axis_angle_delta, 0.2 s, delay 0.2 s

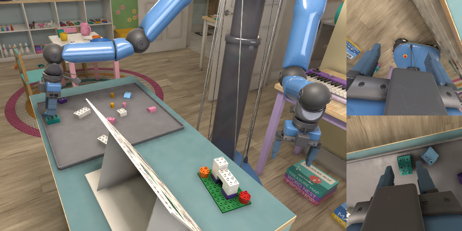R 510 -676 866, 19 -17 -97, -67 -74 0, 47. L 491 228 865, 0 0 -100, 0 -100 0, 94. Base. Camera 1198 21 1394, -82 -23 -53, -29 96 4

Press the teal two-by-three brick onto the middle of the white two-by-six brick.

right position: 0.1 0.0 -1.7
left position: 0.0 0.0 0.0
base: 0.0 0.0 0.0
